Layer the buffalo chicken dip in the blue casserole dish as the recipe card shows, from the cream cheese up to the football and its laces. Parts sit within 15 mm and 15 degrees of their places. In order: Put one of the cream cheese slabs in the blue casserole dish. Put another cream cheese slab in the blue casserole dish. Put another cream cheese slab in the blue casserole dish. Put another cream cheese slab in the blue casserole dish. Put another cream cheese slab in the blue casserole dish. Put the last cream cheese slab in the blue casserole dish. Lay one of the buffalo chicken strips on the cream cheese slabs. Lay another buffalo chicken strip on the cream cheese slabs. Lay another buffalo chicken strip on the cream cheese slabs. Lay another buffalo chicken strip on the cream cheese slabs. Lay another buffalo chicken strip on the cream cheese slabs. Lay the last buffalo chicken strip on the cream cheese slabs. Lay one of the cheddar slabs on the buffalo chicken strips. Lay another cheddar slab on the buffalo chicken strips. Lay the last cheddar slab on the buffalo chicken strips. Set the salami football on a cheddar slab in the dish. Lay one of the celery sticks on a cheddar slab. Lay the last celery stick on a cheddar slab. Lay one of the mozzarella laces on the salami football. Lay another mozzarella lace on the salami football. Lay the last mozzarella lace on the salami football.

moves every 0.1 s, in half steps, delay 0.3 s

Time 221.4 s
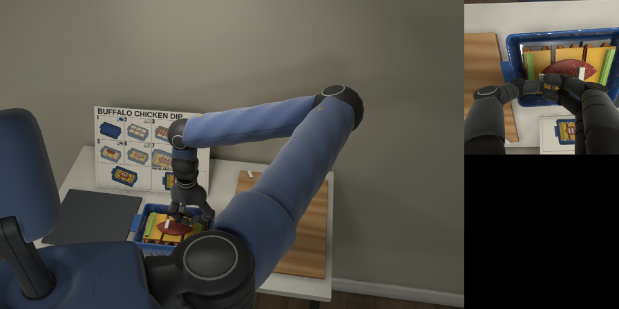C544 R462808495500600500403500523004t500485659i515512660m485512660e558680475

R499498498501500502500
hold
R499496498500500500500
R499498498
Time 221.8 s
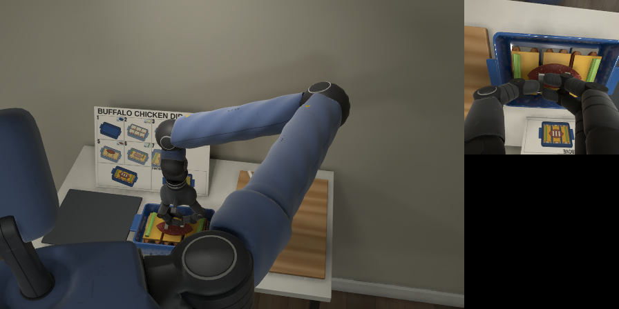C544 R457808495501600500401501515004t500485659i515512660m485512660e553680478

R496508499
R497520497
R497522497
R499520498t500504498i500497499
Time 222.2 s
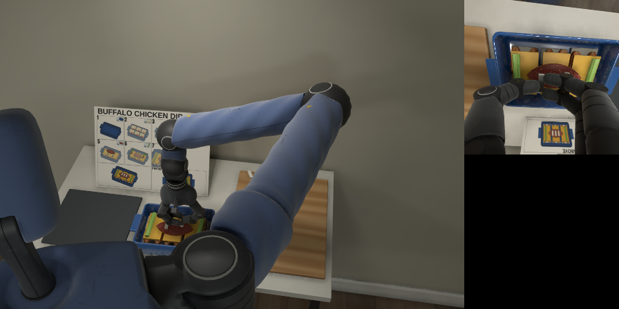C544 R456808495500600500401500515004t500485659i515512660m485512660e553680478

Rt500501499i500499499m500499499
Rt500499500i500501500m500501500
Rt500498500i500503500m500502500
Rt500496500i500504500m500504500
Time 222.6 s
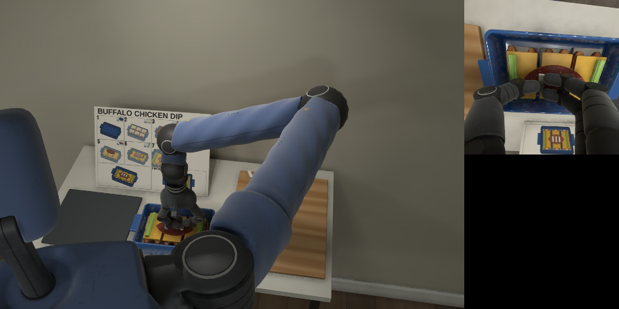C544 R456813495500600500401500515004t500485659i515512660m485512660e552683478

Rt500496500i500505500m500506500
Ri500504500
hold
R499494498t500497500i500504500m500503500
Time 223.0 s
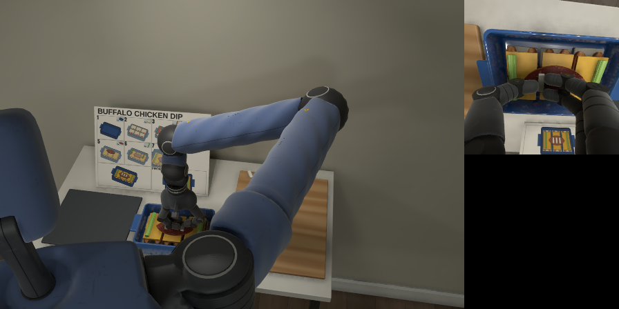C544 R456813495500600500401500515008t500483659i515514660m485513660e552684478

R503486503500498498500t500496500i500505500m500504500
R513476513m500504500
R534480539500494500500
R555490564500488500500e533486483
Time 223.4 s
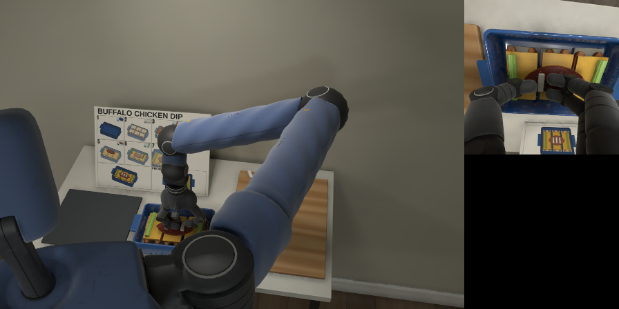C544 R456813495500600500401500515016t500480659i515518660m485518660e552683478

R568494577500488500500e533482483
R572494580500488500500e528488484
R572494580500486500500e526488485
R569492582502486500500
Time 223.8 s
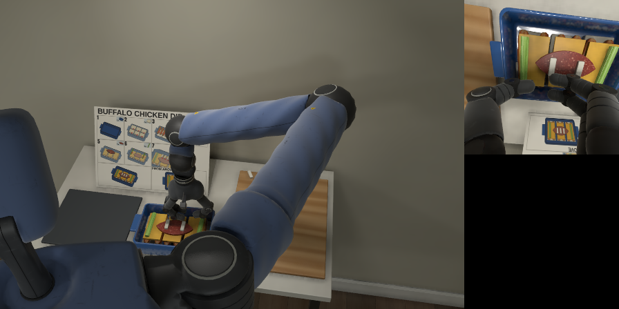C544 R464810504500600500400500510023t500477659i515522660m485522660e556680476

R571492582502486499500
R573494583502486499500
R570496580500488498500
R572496580502488499500e492492506
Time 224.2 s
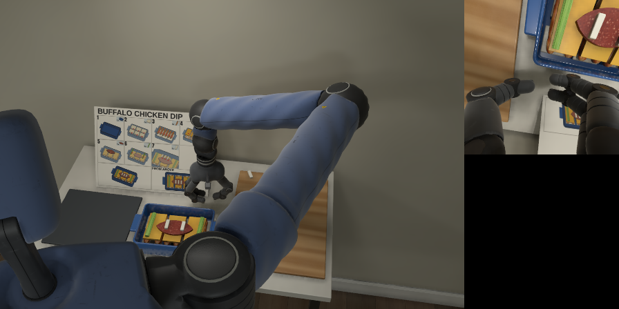C544 R480809522500600499400500499023t500477659i515522660m485522660e562677473

R570498580502486499500
R567500581502486500500
R566510577502488499500
R562516570502490499500
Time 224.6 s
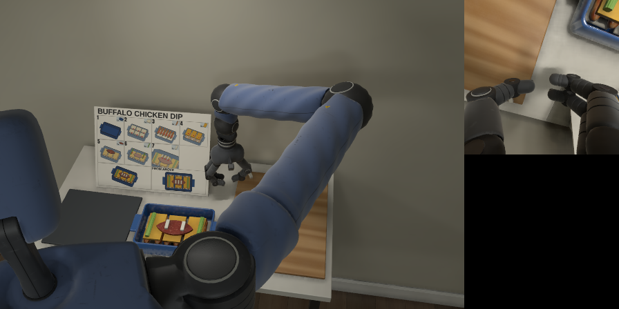C544 R497809541500600499401500489023t500477659i515522660m485522660e563675472

R543520547502492499500
R521518523
R506510508502498499500
hold
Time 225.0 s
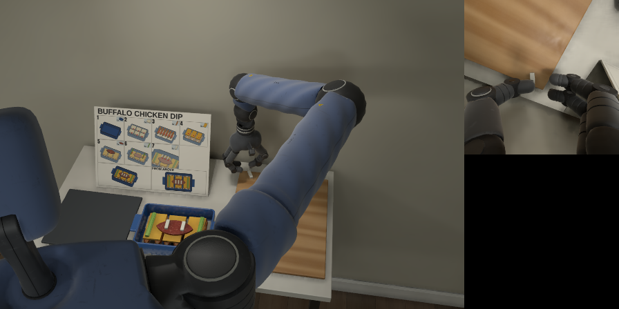C544 R512812558500600499402500480023t500477659i515522660m485522660e559677474

hold
hold
hold
R499510498
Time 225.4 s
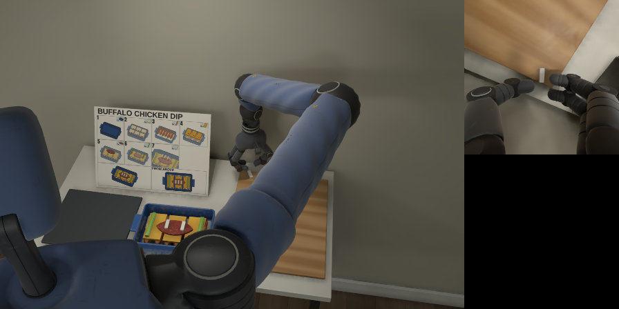C544 R515815562500600500403500477023t500477659i515522660m485522660e557678475

R497526497502498500500
R497538495e484526509
R499544496500498500500t500506500i500496500m500496500e477526509
R499534498t500507500i500495500m500495500
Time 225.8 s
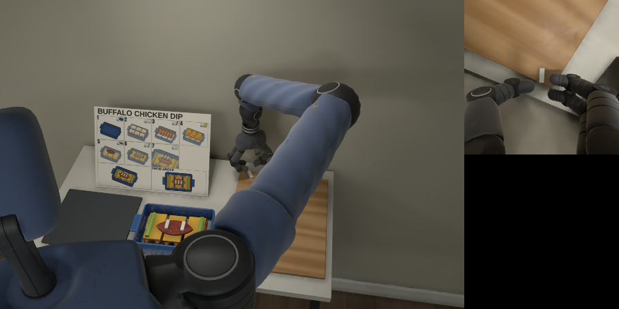C544 R515815562500600500403500477023t500477659i515522660m485522660e557679475

R497520497m500495500
R499506496t500504500i500495500m500495500
Ri500495500m500495500
Rt500502500i500495500m500495500
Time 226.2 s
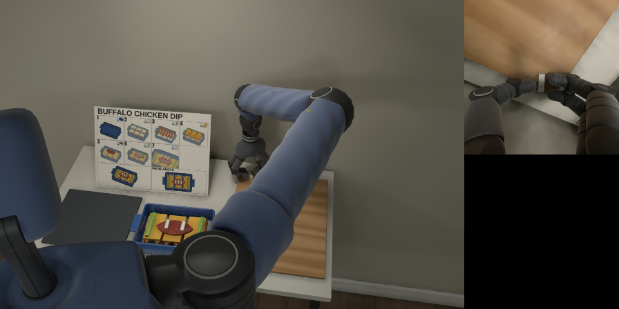C544 R515825562500600500403500476016t500481659i515520660m485520660e554683477

Rt500499500i500499500m500499500
Rt500501498i500499499m500499499
Rt500503497i500498498m500498498
R499496498t500504497m500497498
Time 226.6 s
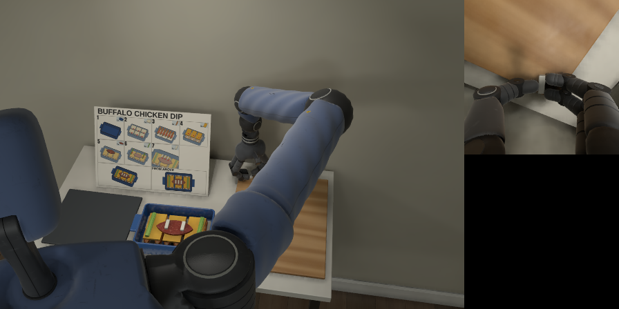C544 R515826562500600500403500476009t500484659i515515660m485515660e554684477

R499492498
R499486498t500504498i500497499m500497499
R499480496
R499460496
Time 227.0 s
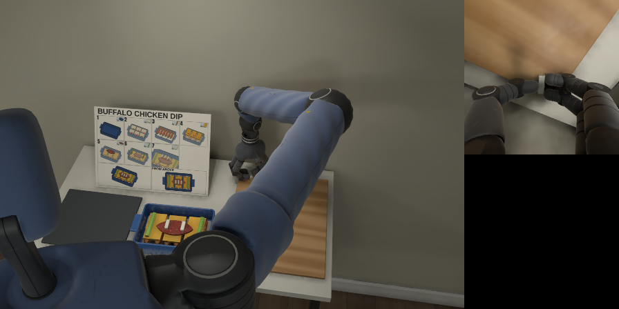C544 R515826562500600500403500476008t500484658i515514660m485514660e554684477

R496438493m500497499
R482418481500502500500i500497499
R467414464500506500500e521460490
R447434445500510500500e516468493
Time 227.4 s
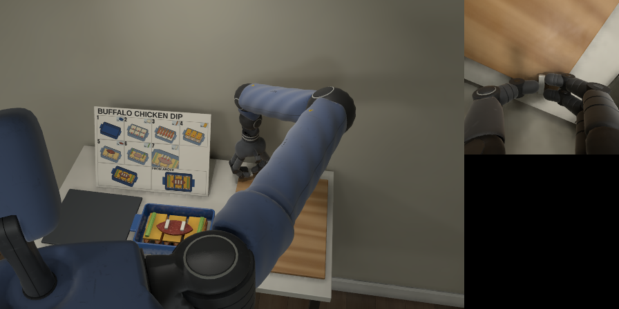C544 R515822562500600500403500476007t500484658i515514660m485514660e556682476

R432462431498510500500
R423486423498512500500
R422498422498514500500
R422504420498514500500
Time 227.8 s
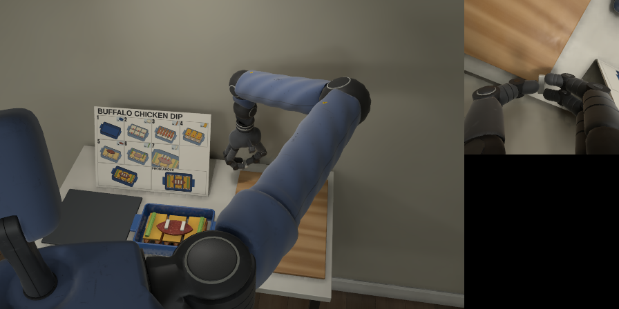C544 R508806555500600501402500480007t500484658i515514660m485514660e562673473

R422502418498512501500e488508507
R422502418498512501500
R422502420500514500500
R422504418500514500500
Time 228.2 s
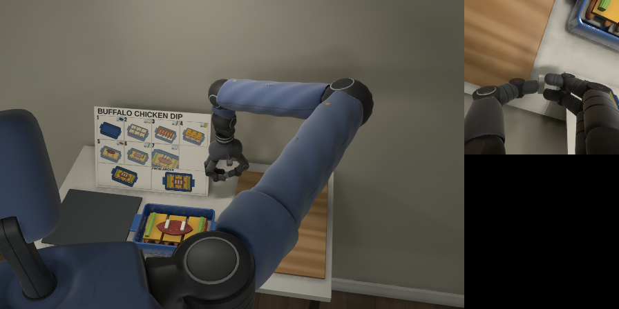C544 R491805538501600501400501490007t500484658i515514660m485514660e563674472

R422500420500512502500e472514516
R424502421498512501500e469510518
R424502421498514501500
R427502424498512500500
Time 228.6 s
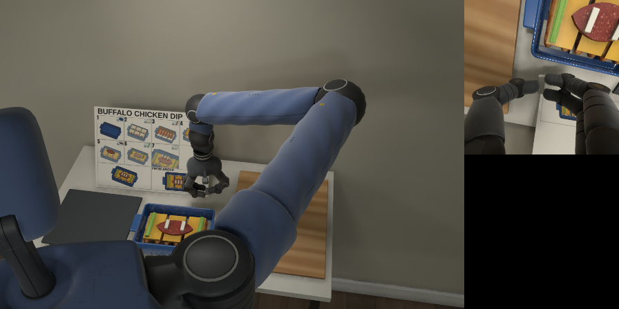C544 R474806521501600501400501500007t500484658i515514660m485514660e559676474

R434500429500510500500
R447500445500508502500
R467498466498506501500e477508509
R485498484e487502505
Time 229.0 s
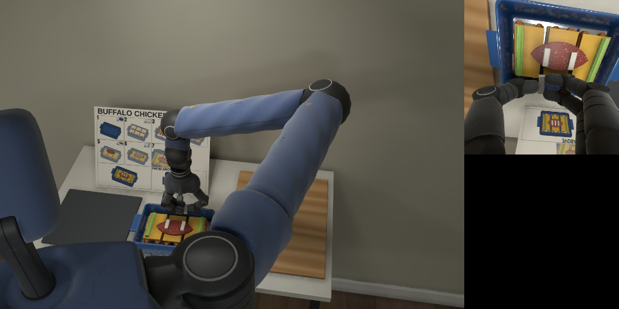C544 R457807504501600501401501510007t500484658i515514660m485514660e551679479

hold
hold
R499496498
R499498498
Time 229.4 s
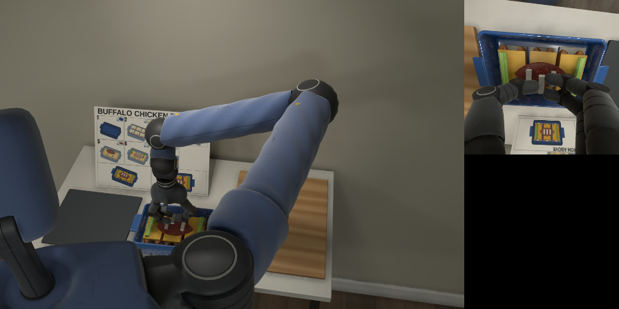C544 R449807496500600500401500515007t500484658i515514660m485514660e546680481

R499510498t500504499i500496498m500496498
R500520498
R500524498502500500500
R499520496t500503499i500497499m500497499
